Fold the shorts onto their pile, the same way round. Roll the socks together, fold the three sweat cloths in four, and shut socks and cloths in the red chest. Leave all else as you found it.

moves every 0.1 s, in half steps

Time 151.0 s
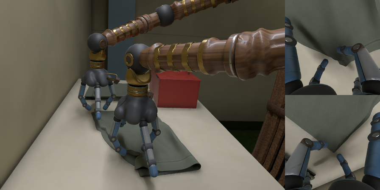C519 R456595482500600500403500477050t500465679i643500660m500535679r356500659e530491548 L501595400500600500592500538050t500534678i645500659m500465679r357500660e579501335

Li501500499r496500496
Lm500501500
hold
hold
R503482499 L502482497i502500498
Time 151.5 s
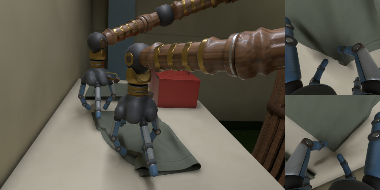C519 R456595482500600500403500477051t500465679i645500659m500535679r354500658e530491548 L501595400500600500592500538049t500535679i644500659m500465679r357500660e579501335

R503466499 L503466495
R501458498 L503458495
R503458499 L505460496e494480491
R503460499 L503462495e494478491
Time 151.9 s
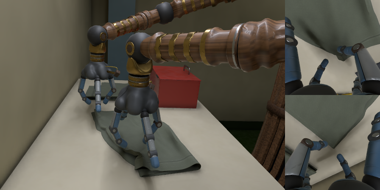C519 R456587482500600500403500477051t500465679i645500659m500535679r354500658e529488551 L501587399500600500592500538049t500535679i644500659m500465679r357500660e579498332

R507460497 L506462494e495482492
R524450492e495474511 L523454494500504500500e509484479
R545440489e499472523 L543444492500508500500e519482467
R555434485e503474525 L553442491500510500500e520480465
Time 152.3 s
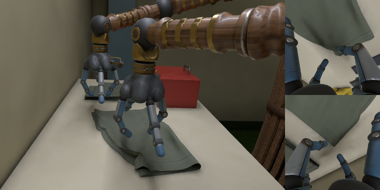C519 R460577480499600500403500477051t500465679i645500659m500535679r354500658e530482556 L506577398500600500594500535049t500534679i644500659m500465679r357500660e582494326

R557434485e503476521 L553442491501510498500e520480465
R556436484501502498500e501476517 L551442490501510498500e518476469
R553436484e500476514 L551444490499510497500
R553436484499502497500e500478512 L551444490499510497500
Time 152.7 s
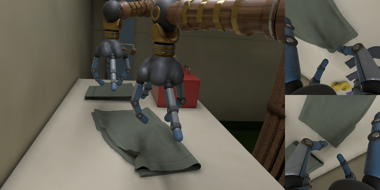C519 R472562477499600501402499478051t500465679i645500659m500535679r354500658e531476563 L517564396499600500596501528049t500534679i644500659m500465679r357500660e587488318

R553436484e500476512 L553442491501510498500
R555436485e499476509 L553442491501510498500
R556434484e498478506 L553442491499512497500
R556434484501502498500e497474505 L553444491499512497500
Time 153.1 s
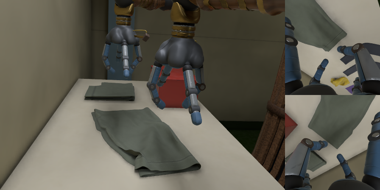C519 R484548474499600500402499479051t500465679i645500659m500535679r354500658e532470567 L529552394499600500598501520049t500534679i644500659m500465679r357500660e592483311

R555438485e496476502 L551444490499510497500
R553436484e496474502 L550442492501510498500
R552440486e496474502 L549446494501510498500
R533462490 L532468495
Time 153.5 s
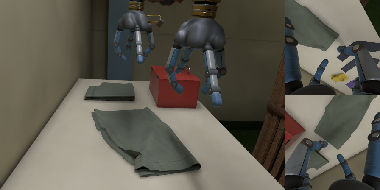C519 R495535471499600501402499480051t500465679i645500659m500535679r354500658e532464569 L540540393499600500599501512049t500534679i644500659m500465679r357500660e597477305

hold
R501500498
L499500502
hold
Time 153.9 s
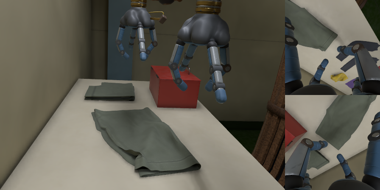C519 R496533471500600501402500480051t500465679i645500659m500535679r354500658e531464568 L540539392500600500599500512049t500534679i644500659m500465679r357500660e597477305

hold
R506496499 L506496502
L506496502
hold
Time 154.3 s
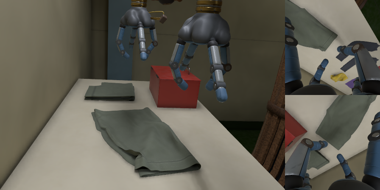C519 R497533470500600501402500479051t500465679i645500659m500535679r354500658e531464568 L541538393500600500599500512049t500534679i644500659m500465679r357500660e597477305

hold
R495508492500486500500 L500508514500510500500
R489516484500470500500 L500516529500518500500
R484522480500464500500 L500518533500520500500
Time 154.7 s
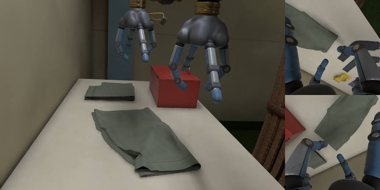C519 R495535469500600501405500469051t500465679i645500659m500535679r354500658e530464566 L541540396501600500600499505049t500534679i644500659m500465679r357500660e594477307

R484522480499464502500 L498518532499520502500
R487520480499464502500e488502478 L498518532499520502500
R489518481500464500500e488500478 L501518532500520500500
R487518480500466500500e487502475 L501516532502520501500
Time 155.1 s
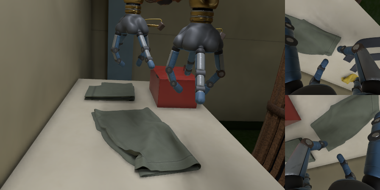C519 R491540464500600501418500443051t500465679i645500659m500535679r354500658e528465562 L540544403501600500599499489049t500534679i644500659m500465679r357500660e589479312

R487522480499466502500 L499516531502520501500
R486522481499464502500 L499518531500520500500
R486520481500464500500 L500518533500520500500
R486520481500466500500 L500518533500520500500
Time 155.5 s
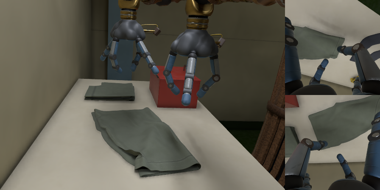C519 R488545460501600500436501423051t500465679i645500659m500535679r354500658e526467557 L539549410501600500596499474049t500534679i644500659m500465679r357500660e584480317

R487520480499464502500 L499518531502520501500e479500522
R487520480499464502500 L499518531502520501500
R487520480501466503500e487502468 L501516532502520501500
R487520480501466503500e487500468 L501518532500520500500
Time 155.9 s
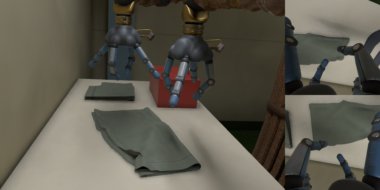C519 R484550455500600500460500408051t500465679i645500659m500535679r354500658e524468551 L539553417501600500591499459049t500534679i644500659m500465679r357500660e580481322

R487520480499464502500e489504469 L499518531499520502500
R489520481500464500500 L499518531502520501500
R486520481499466502500 L501516532502520501500
R485520479499466502500 L501518532500520500500
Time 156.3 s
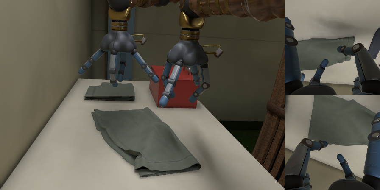C519 R480555451500600500487500401051t500465679i645500659m500535679r354500658e522469546 L538557424500600500584500445049t500534679i644500659m500465679r357500660e575482327

R487520480500464500500 L500518533500520500500
R486520481500464500500 L498518532502520501500
R487520480499464502500e492504469 L499516531502520501500
R487520480499466502500 L499516531499520502500
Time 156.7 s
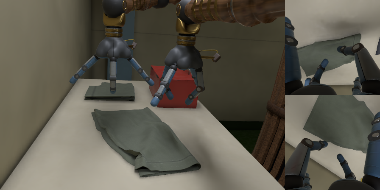C519 R477560447501600500515500401051t500465679i645500659m500535679r354500658e520470540 L537561431501600500574499433049t500534679i644500659m500465679r357500660e571483333

R487518480499466502500 L501518532499520502500
R487520480499466502500 L499518531502520501500
R487520480501464503500 L499516531502518501500e484500525
R487520480501464503500 L499518531500520500500
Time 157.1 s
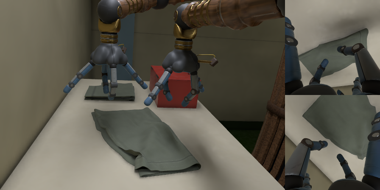C519 R473565442500600500542500409051t500465679i645500659m500535679r354500658e519472534 L537566439500600500563500422049t500534679i644500659m500465679r357500660e567484340

R489522481499468502500 L498520529500518500500
R500530486500480500500e498512473 L495528526502510501500
R508538491 L493538519
R513540491 L491542518
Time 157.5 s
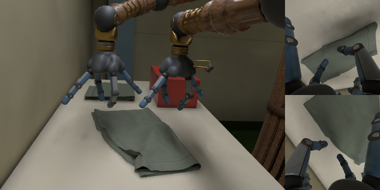C519 R472572439500600500556500417051t500465679i645500659m500535679r354500658e519475529 L535572444500600500555500417049t500534679i644500659m500465679r357500660e565486346

R514542493 L489542517
R513542494 L489540517
R513542494 L492542516e495516526
R514542493 L492542516
